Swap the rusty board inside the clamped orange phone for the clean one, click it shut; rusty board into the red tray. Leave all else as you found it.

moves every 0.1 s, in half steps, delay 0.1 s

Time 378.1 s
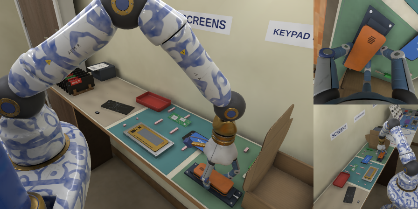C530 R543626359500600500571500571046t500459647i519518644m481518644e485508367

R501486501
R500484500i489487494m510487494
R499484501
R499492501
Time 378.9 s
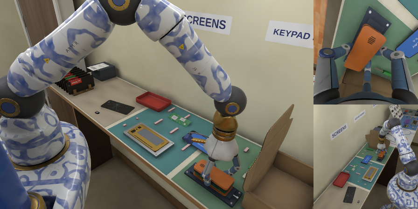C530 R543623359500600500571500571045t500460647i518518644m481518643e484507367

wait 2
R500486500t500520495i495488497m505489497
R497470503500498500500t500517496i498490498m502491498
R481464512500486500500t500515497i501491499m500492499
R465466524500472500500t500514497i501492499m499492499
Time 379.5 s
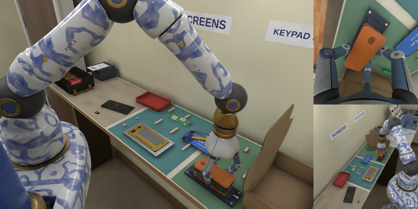C530 R543620359500600500570500571046t500460647i519519644m481518644e482505367

R459476529500458500500t500513497i502492499m498493499
R459486529500446500500t500512497i502493499m498493500
R461492528501442501500t500512498i502494500m498494500
R464496525500442503500
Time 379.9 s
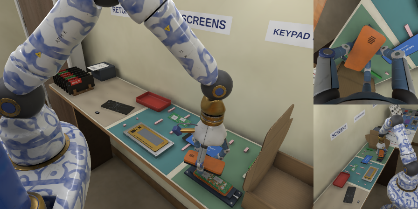C530 R534615365501600500545500589048t500459647i521519644m480519644e475497367

R466500523500442503500t500511498m498494500
R466502523501442501500i502494500
R468502521501444501500
R466504523501444501500
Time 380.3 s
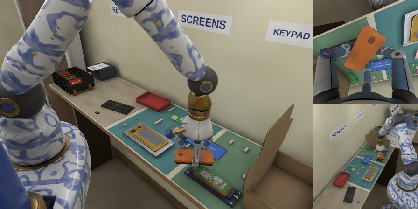C530 R527614370500600500501500600049t500459647i521519644m479519644e471494366

R466508523501442501500
R465510524501442501500i502495500m498495500
R462516527501444501500
R462524527501446501500
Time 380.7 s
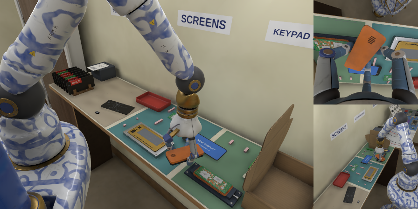C530 R519616375499600500458499591049t500459647i521519644m479519644e469492364

R468534521501458501500
R477538516501474501500
R488534508500488500500
R496526501
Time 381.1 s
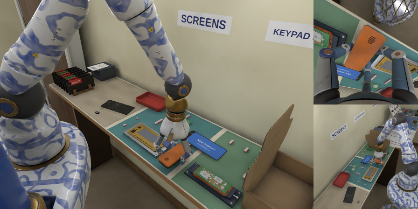C530 R512623380498600501431498572049t500459647i521519645m479519644e471494365

R500520500
R500516500
R500510500
hold
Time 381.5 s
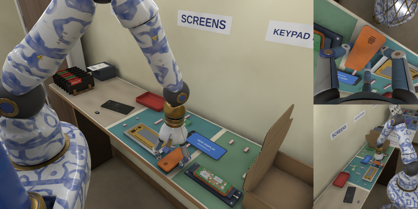C530 R511628380498600500430498572049t500459647i521519645m479519644e474496366

hold
Rt500505499i501497500m499497500
Rt500501500i499500500m501500500
Rt500499500i501500500m499500500
Rt500498500i502500500m498500500
Rt500497500i503500500m497500500
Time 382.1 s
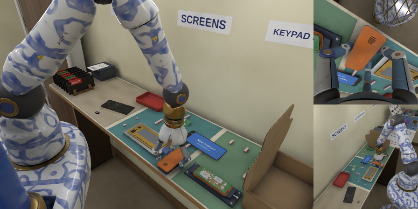C530 R511628380499600500430499572051t500458647i521521645m479521644e474496366

Rt500497500i504501500m496501500
Rt500492500i514504501m485504501
Rt500492500i514503502m486503502
Rt500492500i511501502m489501502
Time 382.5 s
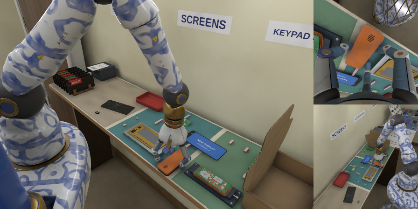C530 R511629380498600500430499572063t500455647i530523645m470522645e474496366

Rt500492500i506500501m492500502
Rt500491500m491500501
Ri502500500m491501501
Rt500491500m491501501
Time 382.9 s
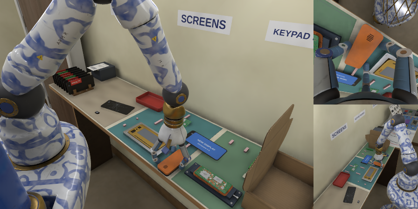C530 R511628381498600501430498571072t500454646i538523647m464522646e474496366

Rt500491500
Rt500490500m493502501
R503494497
R504480499t500499501i498498500m501500501
R506466497499506501500t500514499i489493498m515493498
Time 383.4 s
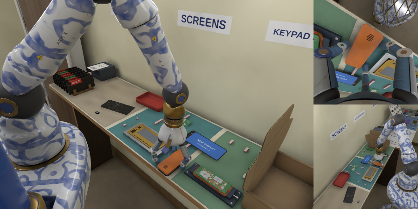C530 R511628380498600501430498571081t500447646i538523647m457523647e474496366

R513456491499514501500t500530495i472484491m532483490
R525460483499528499500t500499500i504502500m499502500
R534468477499544499500t500495501i510506502m491506502
R536476475499554499500t500497502i510505504m491506504
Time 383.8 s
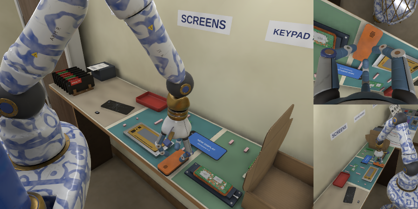C530 R514620378498600500439499579041t500466645i522513643m477513643e470492365

R535484476499558499500
R531488477500558500500
R529492479500558500500m501499500
R529494479499558499500
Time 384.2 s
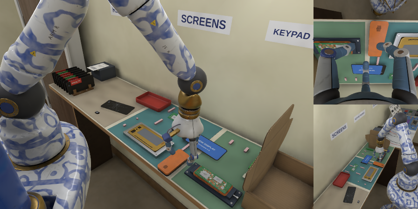C530 R522615373499600500478499598059t500463647i533519647m468519647e470493365

R531494480499556499500
R531494480499556499500
R531496477499556499500
R532498476499556499500
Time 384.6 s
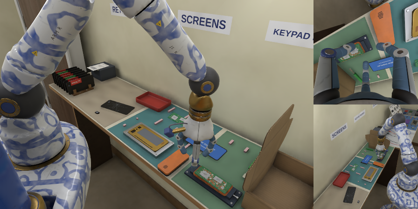C530 R529614368500600500522500597058t500463647i532518647m468519647e472495367

R536498475500556500500
R541500471500552500500
R545502467499542499500
R538508473499528499500
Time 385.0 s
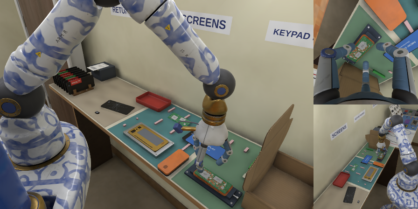C530 R537614363500600500561500579058t500463647i532518647m468519647e477499368

R520516484
R507516493500502500500
R501508499
hold
